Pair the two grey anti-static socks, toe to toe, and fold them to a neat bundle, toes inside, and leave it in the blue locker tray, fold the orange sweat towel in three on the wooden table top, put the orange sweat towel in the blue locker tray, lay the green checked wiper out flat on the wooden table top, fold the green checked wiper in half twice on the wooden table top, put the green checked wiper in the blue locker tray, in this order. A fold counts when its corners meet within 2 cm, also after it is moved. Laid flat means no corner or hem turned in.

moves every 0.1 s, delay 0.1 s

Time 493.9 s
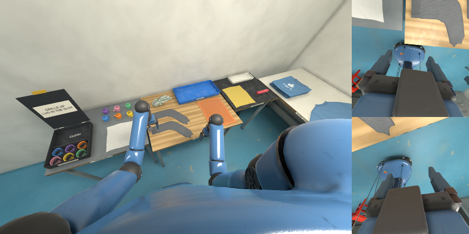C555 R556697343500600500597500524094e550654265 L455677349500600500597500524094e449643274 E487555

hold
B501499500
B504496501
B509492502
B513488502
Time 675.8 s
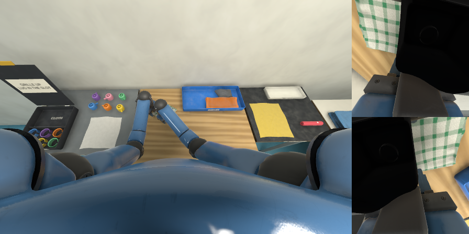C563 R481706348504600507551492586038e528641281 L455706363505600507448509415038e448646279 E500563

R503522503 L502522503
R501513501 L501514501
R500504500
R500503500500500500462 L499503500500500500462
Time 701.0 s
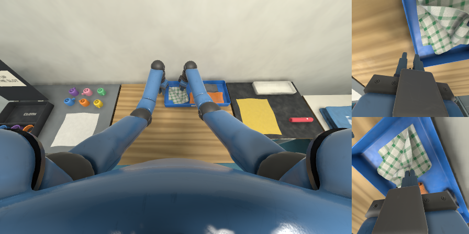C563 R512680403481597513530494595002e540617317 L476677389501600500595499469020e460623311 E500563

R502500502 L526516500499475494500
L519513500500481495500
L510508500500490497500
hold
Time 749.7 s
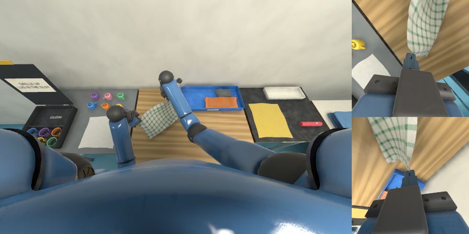C563 R486666373500598518428487568002e526632296 L441666329511594532572515432002e447651242 E500563

R474462523510496499500 L481462513510494502500
R474463523511496499500 L481464513509494502500
R474463524511496499500 L481465514509494502500
R476465522510496499500 L482466513509495502500
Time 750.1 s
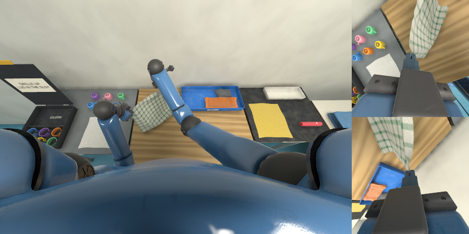C563 R473647384500594535423478560002e516622303 L431648336504587549578528443002e445651251 E500563

R480470518508496499500 L486472510508496502500
R486479513506497499500 L490480507506497501500
R493489507504499500500 L495489503503498501500
R498496501
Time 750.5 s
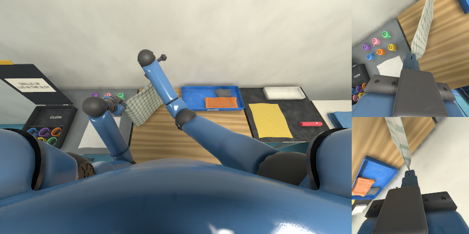C563 R467638390500590544420473554002e511616305 L427639339500583556579534450002e443651257 E500563

L500500500
L500500500
hold
hold
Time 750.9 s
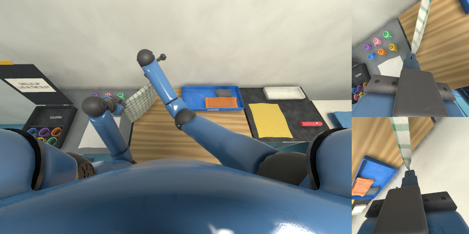C563 R466638390499590544421473554002e511616305 L426639339500583556579534450002e443651257 E500563

hold
hold
hold
hold
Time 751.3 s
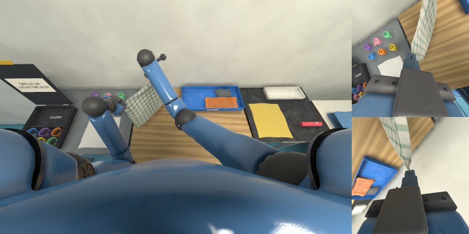C563 R466638390499590544421473554002e511616305 L426639339500583556579534450002e443651257 E500563

R500500500
hold
hold
hold
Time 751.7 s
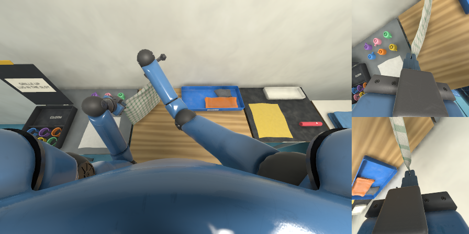C563 R466638390499590544421473554002e511616305 L426639339500583556579534450002e443651257 E500563

hold
hold
hold
hold
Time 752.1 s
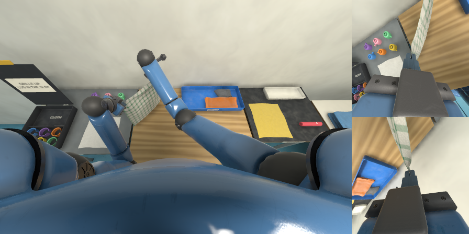C563 R466638390499590544421473554002e511616305 L426639339500583556579534450002e443651257 E500563

hold
hold
hold
hold
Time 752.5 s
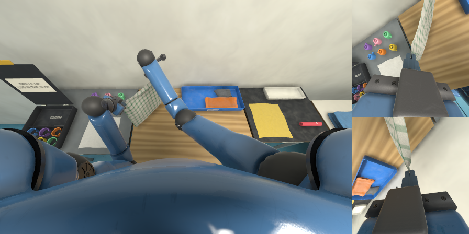C563 R466638390499590544421473554002e511616305 L426639339500583556579534450002e443651257 E500563

hold
hold
hold
R509510493498500500500 L509510493498500500500
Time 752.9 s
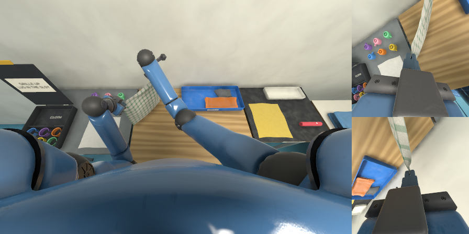C563 R466638390499590544421473554002e511616305 L426639339500583556579534450002e443651257 E500563

R518521486496500500500 L519521486495500500500
R526528480494499500500 L526528480492500500500
R531532476493499500500 L531532476490500500500
R534534474493500500500 L533534474490500500500
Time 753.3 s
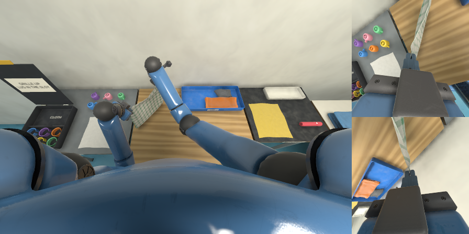C563 R475648384499593538420477556002e516623302 L435648333500588548580529447002e446652249 E500563

R534534474493500500500 L534533473491500500500
R534533474493500500500 L534532473491500499500
R534531473493500500500 L534531473491500499500
R535529472494500500500 L535529473492500500500
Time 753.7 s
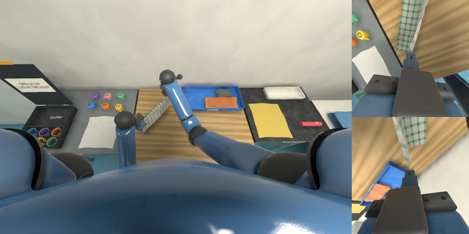C563 R492664371499596526420483558002e530637291 L452665320500594534580521443002e445650231 E500563

R536528472495500500500 L536528472493500500500
R537527472496500499500 L537526471494500499500
R537526472496500499500 L538525471494501499500
R536524472496500500500 L536524472493501498500
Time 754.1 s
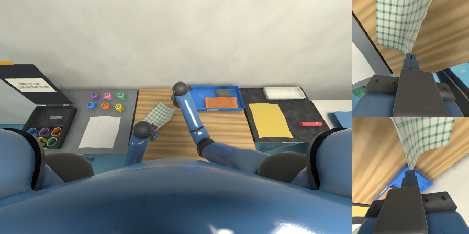C563 R509676358499598520420487559002e540645278 L469677307499597525579516441002e436649226 E500563

R535523473495500500500 L535524473493500497500
R534524473495500499500 L536523473491500496500
R534523474495500499500 L535522474490501495500
R534522474495500500500 L535522474490501495500
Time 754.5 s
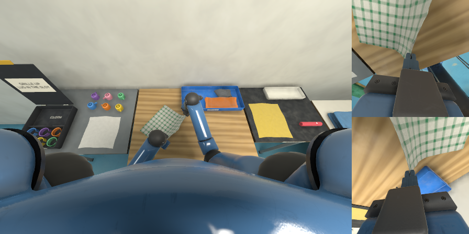C563 R524687346500599513420492560002e548650265 L484688295504599513579505440002e432649229 E500563

R533522474495500500500 L535521474490500494500
R531521476496500500500 L533519475491500494500
R529519477496500499500 L530518478492501493500
R528517478496500499500 L529517479493501492500
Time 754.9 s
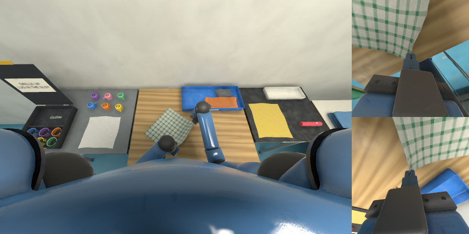C563 R538696336499600506420496560002e553651255 L498697284511599500579491439002e431649233 E500563

R526516480496500500500 L528515480494500492500
R523514482496500500500 L525513482495500492500
R519511485497500499500 L521511486496500493500
R511506491498500499500 L512506492497500496500
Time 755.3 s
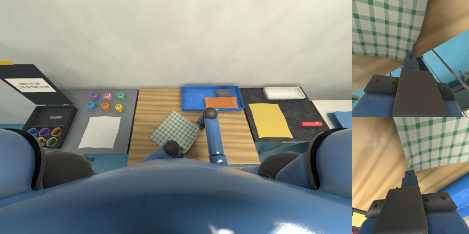C563 R549702328499600501420499560002e554652248 L509703276521597493577479440002e430649235 E500563

R504502497
hold
L500499500500500499500
hold
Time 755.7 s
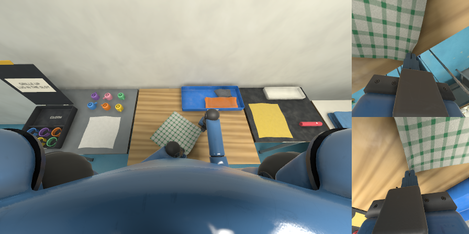C563 R550703327500600500420500560002e554652247 L510703276523597492577477440002e431650235 E500563

L500500500
hold
R498497501 L499497501500500501500
R493488505 L493486505501500503500
R486477510 L486475509502500505500
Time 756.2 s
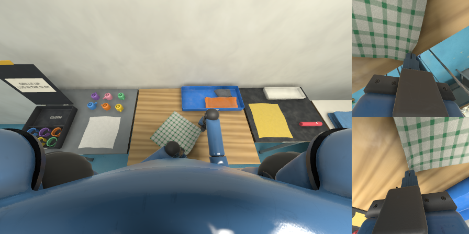C563 R548701328500600500420500560002e554652249 L508701277521597492577479440002e431650235 E500563

R478469516501500500500 L478467514504500507500
R472466520502500499500 L472464519507499508500
R467468524505499499500 L467466524511499508500
R464473527507500498500 L463471527513499507500
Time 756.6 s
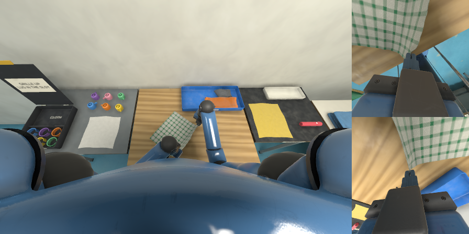C563 R538688335501600503420499560002e553651256 L499688283512599501579491440002e431650234 E500563

R462480529507500497500 L461478529513499506500
R461487530505500497500 L461486530510500505500
R465499527500501495500 L464498528502500501500
R469508524495501492500 L468507526494500497500
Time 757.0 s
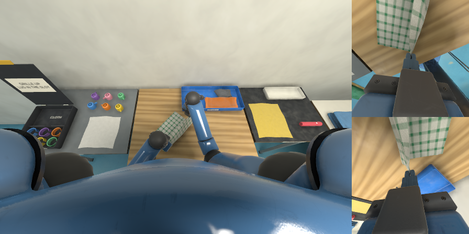C563 R520681349507599510420499561002e544648272 L480680297506599514580504440002e433649228 E500563

R469516524493501490500 L469516525490501494500
R469523524493501490500 L469525525488501493500
R471528522495501490500 L471531523487501494500
R475531519498501490500 L475535520487501494500
